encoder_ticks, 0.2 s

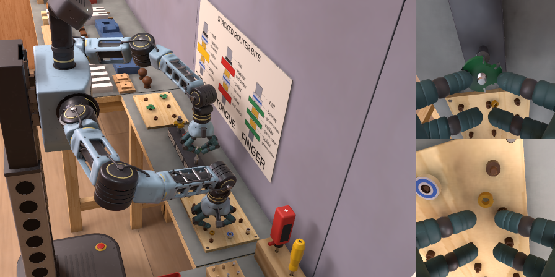R joints 105 85 -118 101 98 -72 -155, 425 -415 32, 4 17 -98, -98 20 0, 14, tips 19 -15 109, 19 15 109, -19 15 109, -19 -15 109. L joints 101 -13 -108 58 -67 74 60, 465 -146 93, -1 -10 -99, 99 -12 0, 20, tips 19 17 109, 19 -19 110, -19 -10 105, -19 10 105. Torso joints 653. Base. Camera 6 -1347 1044, 31 76 -57, 94 -32 9
3245,3012,701,3200,3162,1229,290,14,19,-15,109,19,15,109,-19,15,109,-19,-15,109,3197,1898,825,2710,1285,2887,2734,20,19,17,109,19,-19,110,-19,-10,105,-19,10,105,653,0,0,2048

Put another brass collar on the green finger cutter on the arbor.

3244,3011,701,3198,3163,1230,290,14,19,-15,109,19,16,109,-19,14,108,-19,-15,108,3174,1894,839,2698,1275,2906,2541,6,19,10,105,19,-9,104,-19,-10,104,-19,10,104,653,0,0,2048
